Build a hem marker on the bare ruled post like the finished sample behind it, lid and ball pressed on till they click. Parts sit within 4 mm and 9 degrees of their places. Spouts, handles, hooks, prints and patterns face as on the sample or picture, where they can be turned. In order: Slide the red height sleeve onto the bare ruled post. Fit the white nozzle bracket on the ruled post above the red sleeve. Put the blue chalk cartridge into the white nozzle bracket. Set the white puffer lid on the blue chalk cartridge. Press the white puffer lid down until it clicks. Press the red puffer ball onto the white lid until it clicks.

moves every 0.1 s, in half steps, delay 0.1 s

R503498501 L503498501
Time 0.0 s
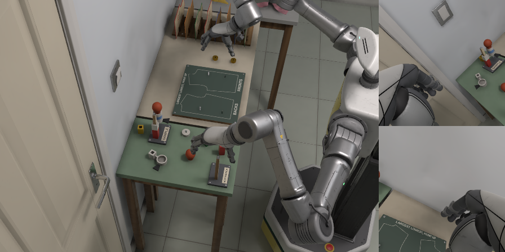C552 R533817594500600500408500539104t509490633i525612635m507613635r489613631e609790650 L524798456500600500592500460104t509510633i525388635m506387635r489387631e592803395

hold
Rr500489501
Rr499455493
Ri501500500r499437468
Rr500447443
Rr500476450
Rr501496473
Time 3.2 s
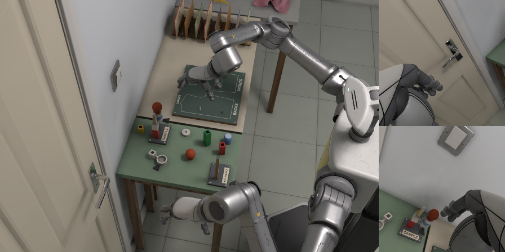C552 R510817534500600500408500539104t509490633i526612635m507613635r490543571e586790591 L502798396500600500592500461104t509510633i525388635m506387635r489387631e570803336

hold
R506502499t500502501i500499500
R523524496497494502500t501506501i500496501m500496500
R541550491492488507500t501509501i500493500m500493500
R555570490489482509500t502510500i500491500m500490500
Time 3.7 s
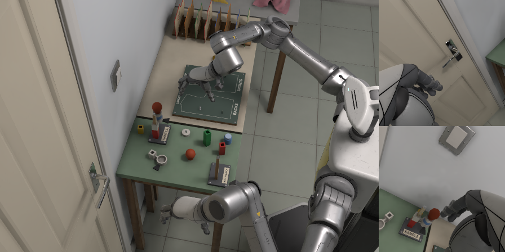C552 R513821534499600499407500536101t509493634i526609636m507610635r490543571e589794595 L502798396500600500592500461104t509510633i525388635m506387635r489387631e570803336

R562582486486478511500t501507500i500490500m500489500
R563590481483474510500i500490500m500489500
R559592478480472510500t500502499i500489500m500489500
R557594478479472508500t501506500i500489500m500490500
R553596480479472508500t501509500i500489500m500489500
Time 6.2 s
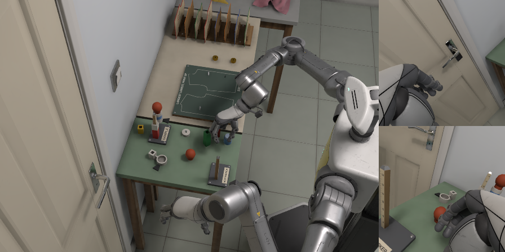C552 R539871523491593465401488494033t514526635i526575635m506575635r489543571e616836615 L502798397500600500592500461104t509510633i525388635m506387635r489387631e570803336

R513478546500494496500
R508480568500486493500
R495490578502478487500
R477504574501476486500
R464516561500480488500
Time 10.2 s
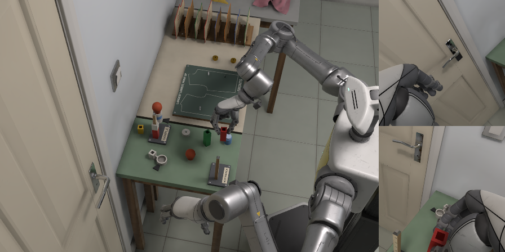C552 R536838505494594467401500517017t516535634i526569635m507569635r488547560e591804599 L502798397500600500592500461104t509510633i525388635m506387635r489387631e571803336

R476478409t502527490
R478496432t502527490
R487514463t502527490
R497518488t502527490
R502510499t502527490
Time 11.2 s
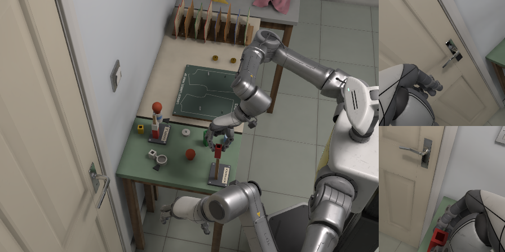C552 R531838489493594467402500520017t516535634i526568635m507569635r488547560e579802585 L502798396500600500592500461104t509510633i525388635m506387635r489387631e571803336

R507512503t502527490
R505516501500502500500t502527489
R503520501t502527489
R503526501t502527490
R504538502t502527490
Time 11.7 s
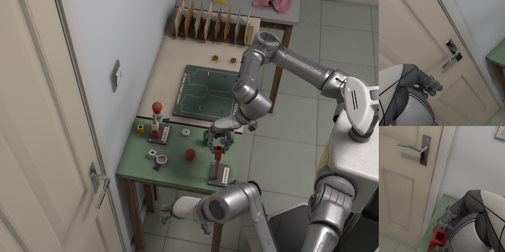C552 R531844489492594467402499522017t516535634i526568635m507569635r488547560e579805586 L502798397500600500592500461104t509510633i525388635m506387635r489387631e571803336

R504554502t502527490
R503564501t502527489
R503570501t502527489
R503570501t502527490
R503570501t502527490
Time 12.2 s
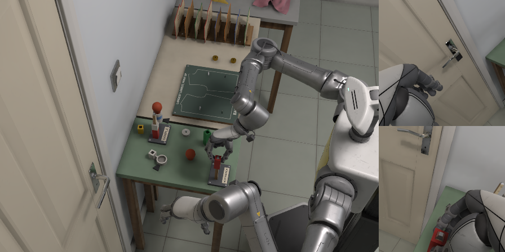C552 R531861489492594467402500522017t516535634i526568635m507569635r488547560e579816586 L502798397500600500592500461104t509510633i525388635m506387635r489387631e571803336

R503568501t502527490e503552501
R503568501t502527489e503552498
R503558501t502527489e503542498
R503540501t502527490e502530496
R503522501t501514496i499493498m499493498
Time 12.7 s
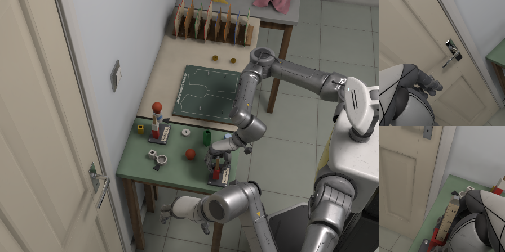C552 R531878489492594467402500522017t516535634i526568635m507569635r488547560e580827586 L502798397500600500592500461104t509510633i525388635m506387635r489387631e571803336

R503510501t500499500i500499500m500499500
Ri500501500m500501500
hold
Rt500500499i500501500m500501500
Ri500501500m500501500
Rt499497500i500504500m500504500
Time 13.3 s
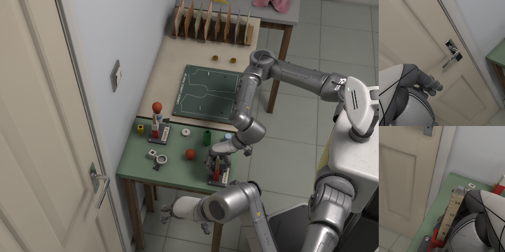C552 R532879489492594467402499522022t516532634i526570635m507571635r488547560e580828586 L502798397500600500592500461104t509510633i525388635m506387635r489387631e571803336

Rt499496500
Ri500502500m500502500r500499501
Rr500498505
Rt500497500i500501500m500501500r500499506
R504494502r501499506
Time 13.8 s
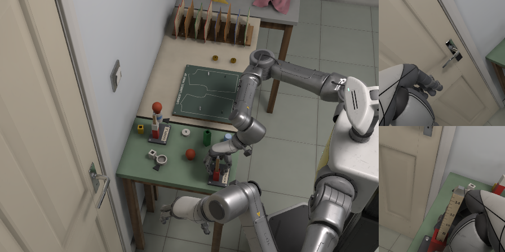C552 R532879489492594467402499522029t515529634i526574635m507574635r489545563e580828586 L502798397500600500592500461104t509510633i525388635m506387635r489387631e571803336

R504478502r501499505
R503452501r500498505
R496432509r500499503
R489428525500502500500
R479428543502510499500r500500501
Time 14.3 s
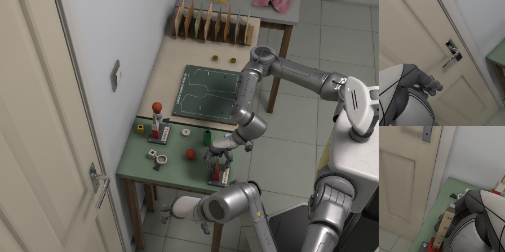C552 R531869491492594467402499522032t515526634i526575635m507575635r489543571e580820588 L502798396500600500592500461104t509510633i525388635m506387635r489387631e570803336

R464428561503520498500
R451428567504530500500
R442432563506534499500
R433434556506538499500t499496500i499504500m500504500
R426438547505538497500t499493500i499508500m500507500
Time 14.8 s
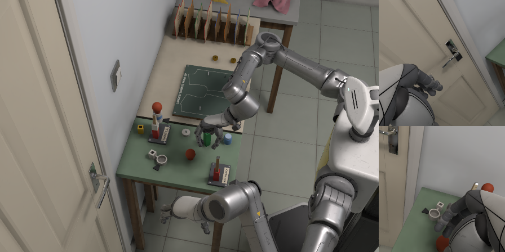C552 R518850507486595473410500544033t515526634i526575635m507575635r489543572e581806589 L502798397500600500592500461104t509510633i525388635m506387635r489387631e571803336

R417444536507540496500t498491500i500510500m500509500
R409452527507542496500
R403470514507542496500i500503500e453476414
R398492501507544496500e444494391
R407526488505544497500
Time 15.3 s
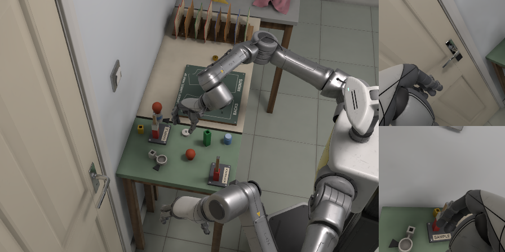C552 R493838515483597484433501575052t513517634i526585635m507585635r489543572e570798569 L502798397500600500592500461104t509510633i525388635m506387635r489387631e571803336

R426560482506542499500
R448588483506540499500
R468602486505538497500
R486610492502538496500
R495612496502536496500
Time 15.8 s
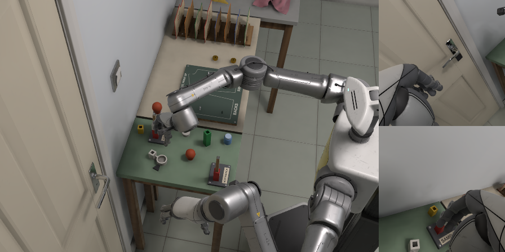C552 R477858511485599493466501594052t513517634i525585635m507585635r489543572e562808543 L502798397500600500592500461104t509510633i525388635m506387635r489387631e571803336

R501602497503530498500
R503580498502520499500
R504550500502512499500
R504520502
R504502502
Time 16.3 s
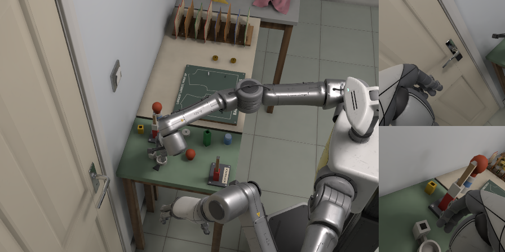C552 R476880511487599498486500599052t513517634i525585635m507585635r489543572e561817532 L502798397500600500592500461104t509510633i525388635m506387635r489387631e571803336

hold
hold
R503510501
R504524500498500501500
R504534500
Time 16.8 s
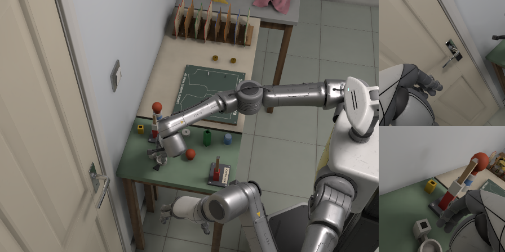C552 R476882511486599498486500599052t513517634i525585635m507585635r489543572e561819532 L502798397500600500592500461104t509510633i525388635m506387635r489387631e571803336

R504536502t500503500i500498500m500498500
R504530502t501506500i500495500m500495500
R503520501i500495500
R504512500t501504500i500495500m500495500
Rt501504500i500495500m500495500
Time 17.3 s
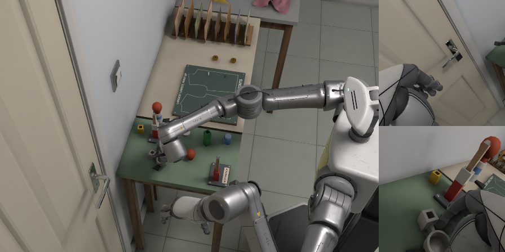C552 R476890511486599498486500599042t514522634i525580635m507580635r489543572e561823530 L502798397500600500592500461104t509510633i525388635m506387635r489387631e571803336

R504500502i500495500m500495500
Rt500499500i500495500m499500500
Rt500504499i500498499m500498499
Rt501516497i499494499m500493498r500500497
Rt502526493i499490497m500488496
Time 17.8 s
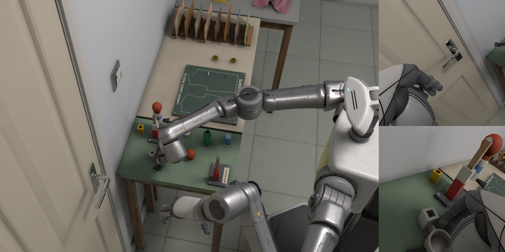C552 R476890511486599498486500599037t514523634i526576635m507577635r489543571e561823530 L502798397500600500592500461104t509510633i525388635m506387635r489387631e571803336

Rt502520495i499491498m499490497r500500497
Rt501520496i499490498m499489497r500500497
R505496501t501520496i498489498r500500497
Rt502521495r500500497
R505498501t502522494r500501497
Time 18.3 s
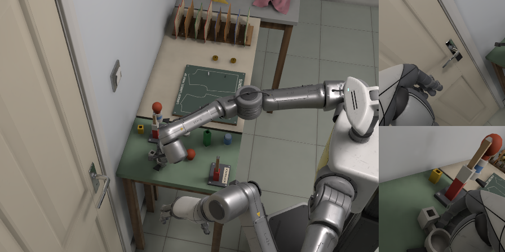C552 R476890511486599498486500599035t514524634i525576636m506576635r489543566e561823531 L502798397500600500592500461104t509510633i525388635m506387635r489387631e571803336

Rt502523494i499489497m500489496r500501497
Rt502523494r500501497
R503482501500494500500t502524494i499488497m500488496r500501497
R504456502500480500500t502524493
R513432502500466500500t502525493i498488497r500501499
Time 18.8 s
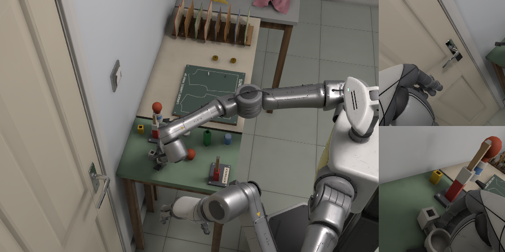C552 R476886511486599497480500598035t514525634i526575635m506576635r489545561e561821535 L502798396500600500592500461104t509510633i525388635m506387635r489387631e571803336

R527420502500454500500t502527492i498487496m500487495r500502499
R541418499500446500500t502528491i498486496m500486495
R550422498500442500500t502528491
R554430496499440498500t502528492
R555436495499440498500t502528492e534472587
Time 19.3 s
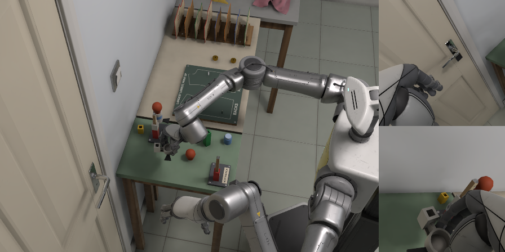C552 R487866510489599492435499576035t514525634i526575635m507576635r489547560e566808561 L502798397500600500592500461104t509510633i525388635m506387635r489387631e571803336

R557440494499442498500t502528492e532482576
R559442493499442498500t502528492e537480573
R560446492497442499500t502528492e538480568
R564452490499440498500t502528492e537492562
R566452489499440498500t502528492
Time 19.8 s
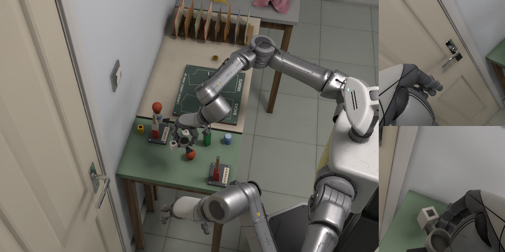C552 R503852507495599487405499532035t514525634i526575635m507576635r489547560e576802581 L502798397500600500592500461104t509510633i525388635m506387635r489387631e571803336

R567456488497440499500t502528492
R572460487497442499500t502528492
R579464483499442498500t502528492
R582472481499442498500t502528492
R584486480499444498500t502528492
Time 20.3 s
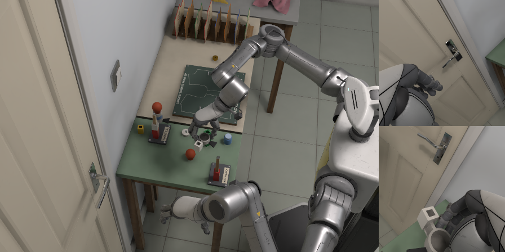C552 R523842503502599487402499478035t514525634i526575635m507576635r489547560e585802593 L502798397500600500592500461104t509510633i525388635m506387635r489387631e570803336

R570504481499454498500t502528492
R546522487497466499500t502528492
R522524494497480499500t502528492
R509514499499492498500t502528492
Rt502528492
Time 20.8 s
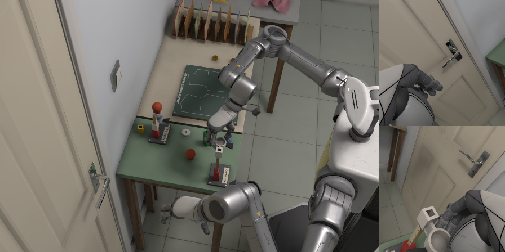C552 R534846500506599488412499453035t514525634i526575635m507576635r489547560e588808597 L502798397500600500592500461104t509510633i525388635m506387635r489387631e570803336

Rt502528492
Rt502528492
R502500499499502498500t502528492
R501506497499506498500t502528492
R501512497t502528492
R502516499500502500500t502528492
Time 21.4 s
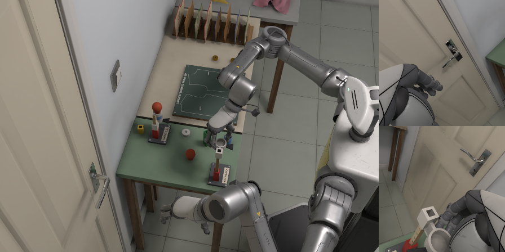C552 R533847500507599487411500455035t514525634i526575635m507576635r489547560e588808597 L502798397500600500592500461104t509510633i525388635m506387635r489387631e570803336

R503520501t502528492
R503524501t502528492
R503538501t502528492m500487496
R504558500t502529491i498488497
R503572498t502529491
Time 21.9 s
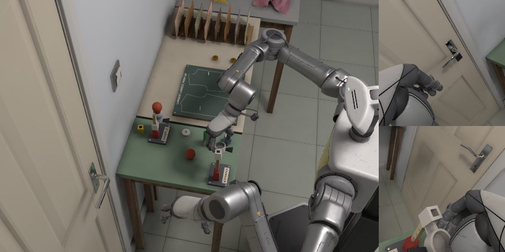C552 R533855500507599487411500455035t514524634i526574635m507575635r489547560e588813597 L502798397500600500592500461104t509510633i525388635m506387635r489387631e570803336

R504588500t503529491
R502572499t501520494i499489498m499491498
R503540501t499509498i500493499m499494499
R505522501t498501501i500497500m500498500r500499501
R501512502t496488504i501507502m501509503r500498505
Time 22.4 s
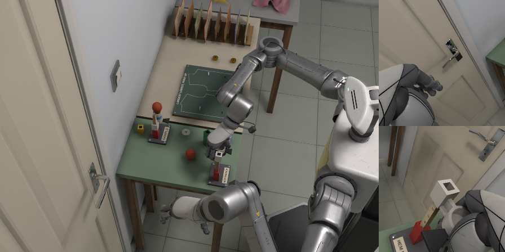C552 R534871499507599487411500455000t519550627i524561633m506559631r489547560e588822597 L502798397500600500592500461104t509510633i525388635m506387635r489387631e570803336

Rt495474506i501518502m501520504r500497508
Rt495471505i501521502m500521503r500500507
Rt496476503m500514502r500499506
Rt497484501r500499504
Rt498490500
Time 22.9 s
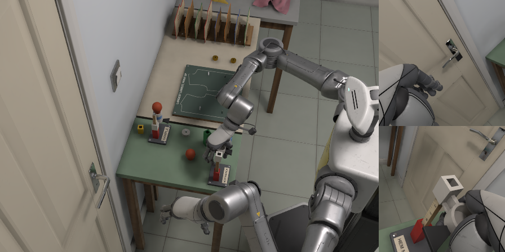C552 R533872499506599487411500455048t513518634i525583635m507582635r489544570e588823597 L502798397500600500592500461104t509510633i525388635m506387635r489387631e571803336

hold
Rt500499500
Rt500502500
Rt501505500
Rt501506500
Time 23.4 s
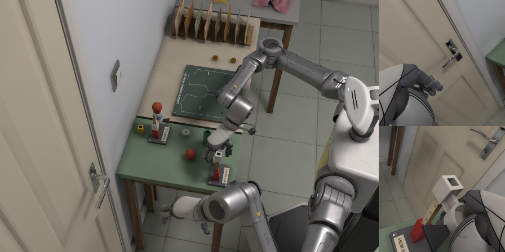C552 R533872499507599487411500455055t512512634i526583635m507583635r489543571e588823597 L502798397500600500592500461104t509510633i525388635m506387635r489387631e570803336

R503500501t501506500
Rt500501500i500503501m500503500
R501488502t499496500i500506501m500507500
R500472504t499491500i500508500m500508500
R500462504m500506500
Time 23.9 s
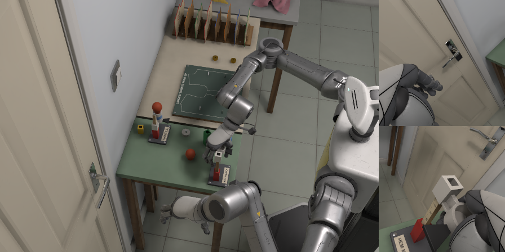C552 R533871500507599487411500455057t513515634i526588636m507588635r489543571e588821597 L502798397500600500592500461104t509510633i525388635m506387635r489387631e570803336

R502458503t499496500
R501458502
R500458500t500501500
R501460497t500501500
R501462495
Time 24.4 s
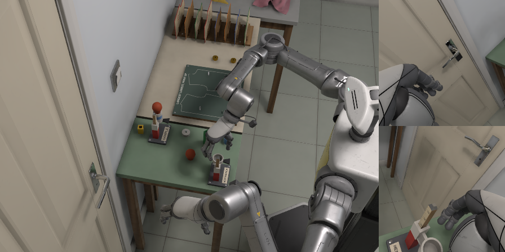C552 R533860500507599487411500455066t512509634i526592635m507592635r489543571e588815597 L502798397500600500592500461104t509510633i525388635m506387635r489387631e570803336

R501466495
R502472492500502500500
R503476489497506499500
R503480489493512500500
R504486491491520501500
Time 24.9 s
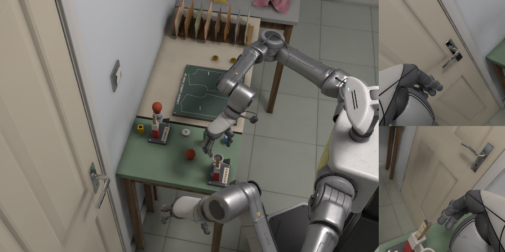C552 R533852497507599486409500458066t512510634i526592635m507592635r489543571e586811595 L502798397500600500592500461104t509510633i525388635m506387635r489387631e570803336

R504492491488526500500
R503494489484530500500
R503496489484534500500i500499500m500499500
R501498490484534500500t501504500i500495500m500495500
R500500488483534499500t501507500i500492500m500492500
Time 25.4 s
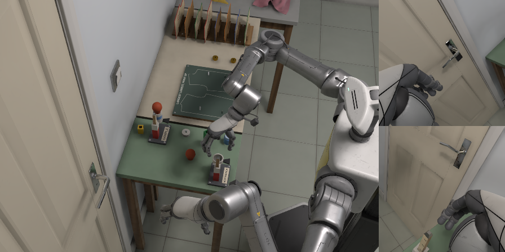C552 R532851494501596472401497484066t512510634i526591635m507592635r489543571e586811595 L502798397500600500592500461104t509510633i525388635m506387635r489387631e570803336

R500500488483534499500t502510500i500490500m500490500
R501502490484532500500t502511500i500489500m500489500
R501502490487530501500t501509500i500495500m500495500
R501502490487528501500t500503500i500496500m500496500
R501500495491518501500t500499500i500499500m500499500
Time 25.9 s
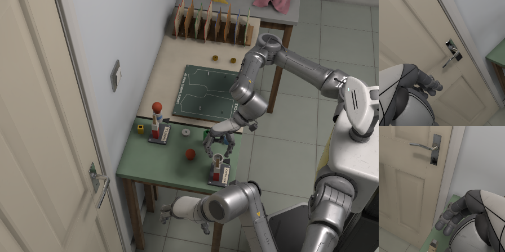C552 R531851490491591459401497515039t514523634i526578635m507578636r489543571e583814591 L502798397500600500592500461104t509510633i525388635m506387635r489387631e570803336

Rt500504499i500496500m500495499r500500499
Rt500500499i500499500m500499500r500500501
Rt500504500i500498500m500498500r501500500
Rt500498500i500503500m500503500r500500501
R506504522503500498500t499496501i500505500m500505500
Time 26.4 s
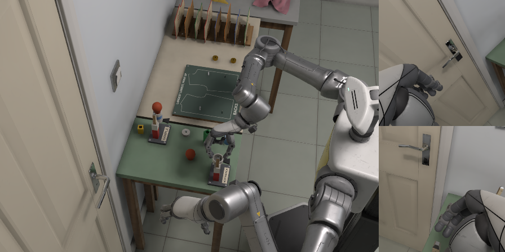C552 R531851490489590457402497520034t514525634i526576635m507576635r490543572e582815591 L502798397500600500592500461104t509510633i525388635m506387635r489387631e570803336

R508510549508500498500
R515518572514502496500
R522522587520502495500t500499500
R524526591524502493500
R526528590525502492500
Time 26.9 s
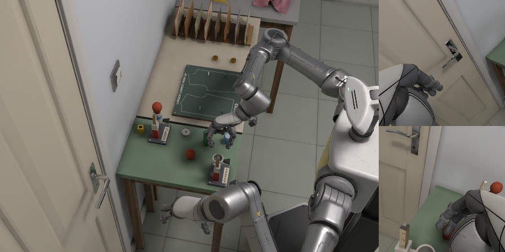C552 R535857509492595470402498521043t514521634i526581635m507580635r489543572e593812602 L502798397500600500592500461104t509510633i525388635m506387635r489387631e570803336

R531532586528500492500
R532536584528502492500
R533546578525502492500
R535552570522502494500
R527552549517502494500
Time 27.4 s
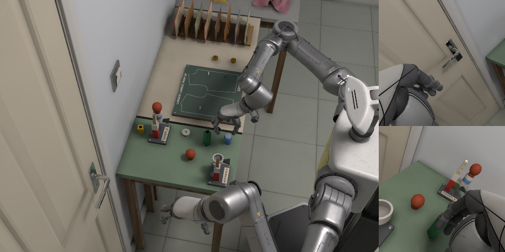C552 R543869532498600493403500522043t514521634i526581635m507580635r489543572e604810610 L502798397500600500592500461104t509510633i525388635m506387635r489387631e570803336

R516548527514500496500
R507530512508500498500
R504510502
hold
hold
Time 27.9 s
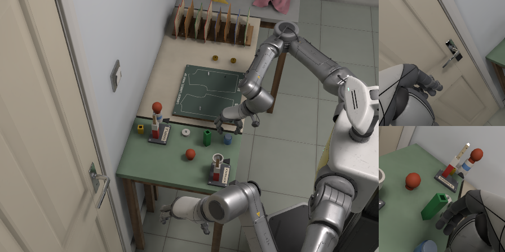C552 R545876536500600499403500523043t514521634i526581635m507580635r489543572e604813610 L502798397500600500592500461104t509510633i525388635m506387635r489387631e570803336

hold
hold
hold
R500500500
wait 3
R504512502
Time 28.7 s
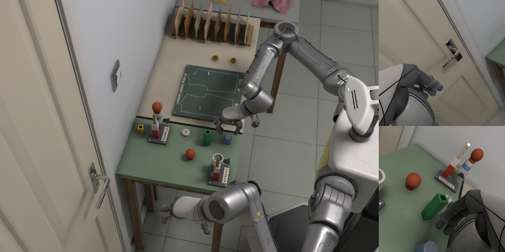C552 R545876536500600499403500523043t514521634i526581635m507580635r489543572e604813610 L502798397500600500592500461104t509510633i525388635m506387635r489387631e570803336

R504526502501500502500
R504534502
R504536502t500503500i500498500m500498500
R504530502t501506500i500495500m500495500
R503520501i500495500m500495500
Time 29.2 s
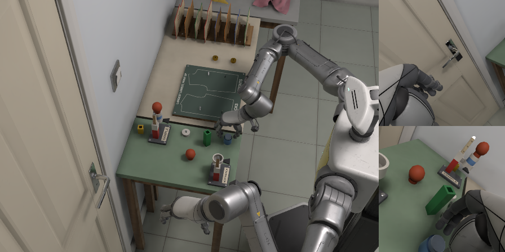C552 R545884536500600500403500523039t514524634i526578635m507578635r489543572e604818610 L502798397500600500592500461104t509510633i525388635m506387635r489387631e570803336

R503512501t501505500i500495500m500495500
R503506501t501504500i500495500m500495500
Rt501504500i500495500m500495500
Rt500499500i500500499m500495500
Rt501510497i499496498m500496498r500500498
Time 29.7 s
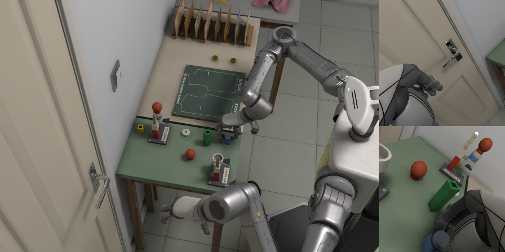C552 R545886536500600500403500523029t515527635i526573635m507572636r489543572e604819610 L502798397500600500592500461104t509510633i525388635m506387635r489387631e570803336

Rt502521493i499491497m500492496r500500497
R503494501t502522494r500500497
R502468499t501519495i499490498r500500497
R500438493t501518495m499491497r500500497
R498418478t501518495r500500497
